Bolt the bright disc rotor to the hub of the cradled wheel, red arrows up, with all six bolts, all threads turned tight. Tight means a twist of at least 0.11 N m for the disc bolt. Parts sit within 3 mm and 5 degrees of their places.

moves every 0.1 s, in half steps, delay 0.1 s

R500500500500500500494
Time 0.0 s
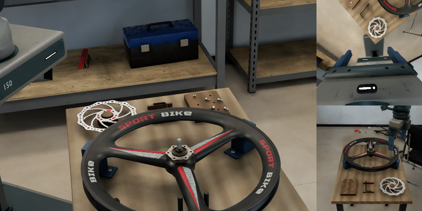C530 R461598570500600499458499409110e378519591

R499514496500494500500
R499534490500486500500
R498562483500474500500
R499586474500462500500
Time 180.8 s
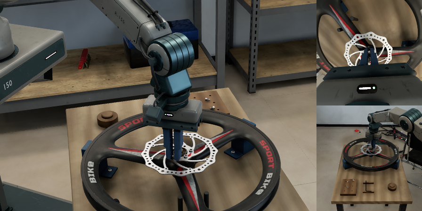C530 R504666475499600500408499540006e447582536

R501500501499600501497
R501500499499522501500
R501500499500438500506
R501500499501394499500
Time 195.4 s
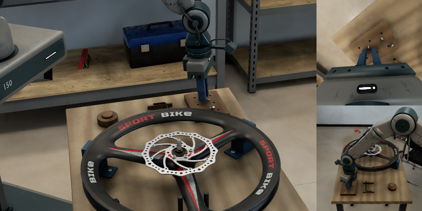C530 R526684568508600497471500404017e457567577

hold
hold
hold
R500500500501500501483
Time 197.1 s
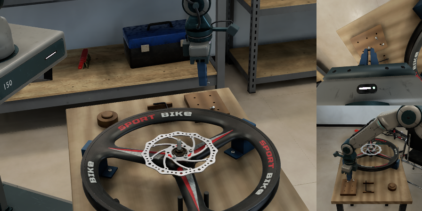C530 R525668563506600499490500400007e452560573

R484462413500422506500
R483480403500412506500
R479490395497406508500
R479492393489408512500
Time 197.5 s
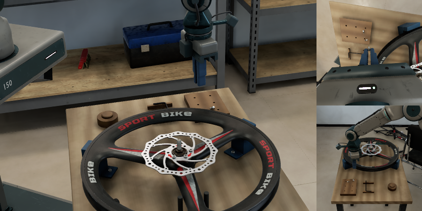C530 R521661544501600501547500412007e446558559

R479492393475420526500
R479494393454432536500
R479494395437442540500
R480492397426450537500
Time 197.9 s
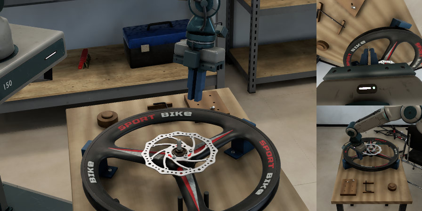C530 R517659521486596475587500450007e448564553

R480490397422452530500
R482490398419452524500
R483488403420454515500
R485490411427458509500
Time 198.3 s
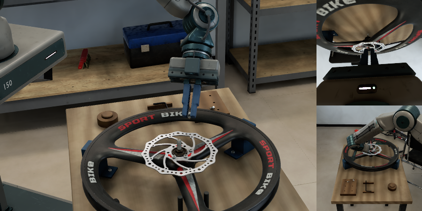C530 R513658499487564424598500483007e455567566

R487494428442464504500
R490500447455472500500
R492512470472482498500
R496522487486492499500
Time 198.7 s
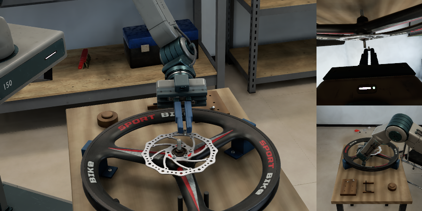C530 R510657485506529405600501506007e461574578

R497516494
R499508499499500499500
hold
hold
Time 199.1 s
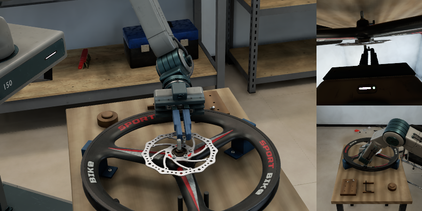C530 R510660484508526404600500508007e463579579

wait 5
R501500501500498500500
R503502503499498499500
R501504501
R500506500
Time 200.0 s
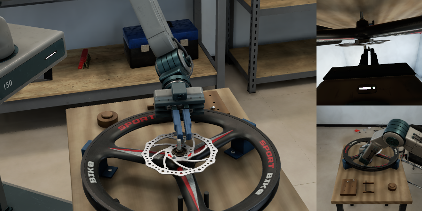C530 R510660484509525404600499509007e464579580

R500506500
R500506500
R500506500
hold
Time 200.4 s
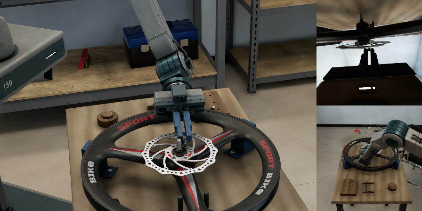C530 R510662484509525404600499509007e464580580

R500502500
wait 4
R500502500
R500502500501500499500
R497504500
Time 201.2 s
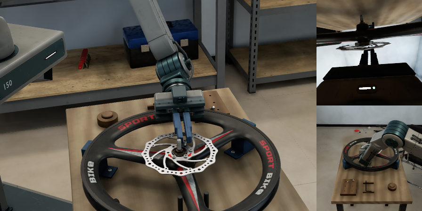C530 R510662484509525404600499509007e464581580

R497504500
R500504500
R500504500
R500504500
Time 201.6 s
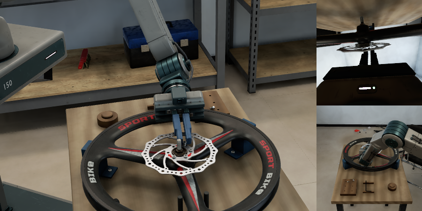C530 R510663484509526404600499509007e464581580

R500504500
R500502500
R500504500
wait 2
R500500500
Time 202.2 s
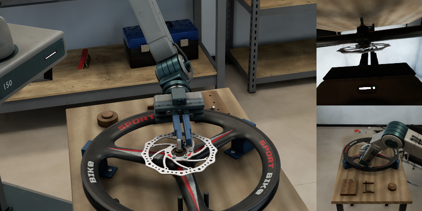C530 R510664485509525404600499509007e465582580

hold
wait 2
R500500500500500500510
R501502499500500500506
R501504499
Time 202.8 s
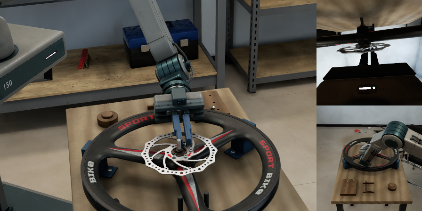C530 R510664485509526404600499509017e465582580

hold
R500496500503500500500
R501484501508500500500
R503478500518500502500
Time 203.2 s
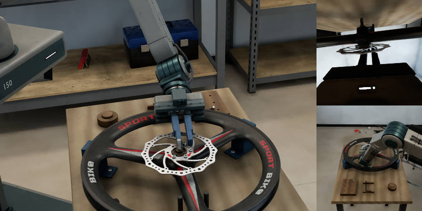C530 R510664484509526404600499509013e465582579

R500486500537500505500
R497496500554500506500
R499500501569498505500
R500502503579498507500
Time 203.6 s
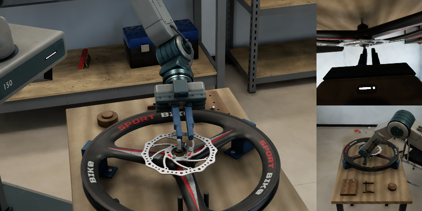C530 R510661485507549413600500508013e458569572

R500502503585498507500
R501504504586496506500
R500504506583496506500
R500504506579498507500
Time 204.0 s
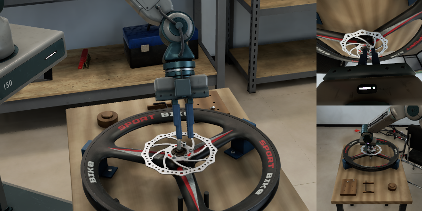C530 R510661486504588453599500510013e441562544

R498508504562498506500
R497514503542498502500
R497514503523498501500
R499508501510500502500
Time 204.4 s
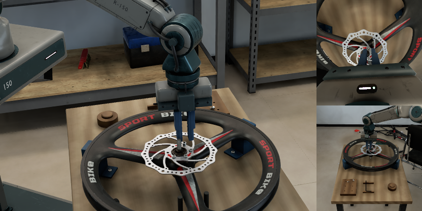C530 R510663486501600496599500512013e435576526

hold
hold
hold
R499500499
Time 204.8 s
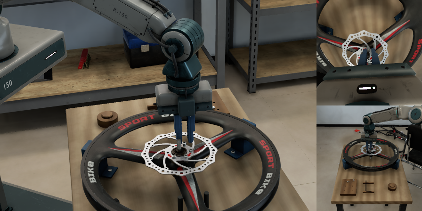C530 R510664486500600500599500512013e436579525

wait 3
R500502500
R499504499
R499506499
R497508500
R499508501
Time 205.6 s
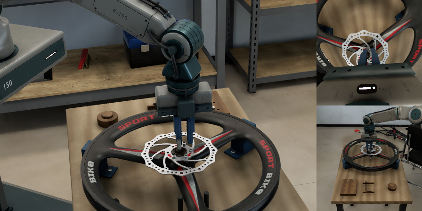C530 R510664486500600500599500512013e436579525

R500506500
hold
R500500500500508500496
R500500500500546500500
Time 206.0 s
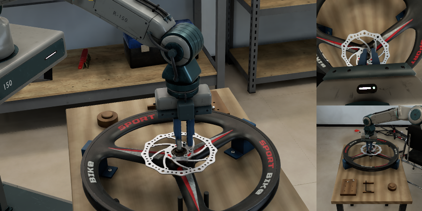C530 R510666486500600500599500512013e436579525

R500500500500588500495
R500500500500610500500
R500500500500614500500
R500500500501614501500
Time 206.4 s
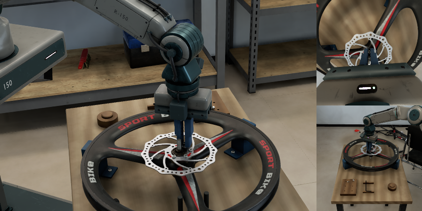C530 R510666486500600500592500460007e438578527

R500500500501598501500
R499500501499522501509
R499500501499438501510
R499500501500396500505
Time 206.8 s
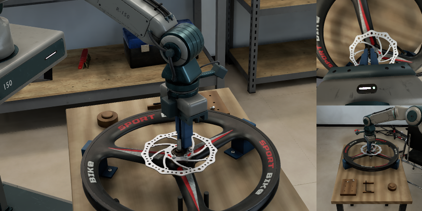C530 R510666486500600500556500417007e440577530

R499498499501386499500
R499500499500386500500
R500500500500402500497
R501500501500478500500
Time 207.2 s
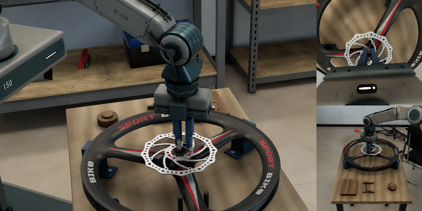C530 R509666486500600500598500481012e437579526

R500500500500562500491
R500500500500604500500
R500500500500614500500
R500500500500614500500
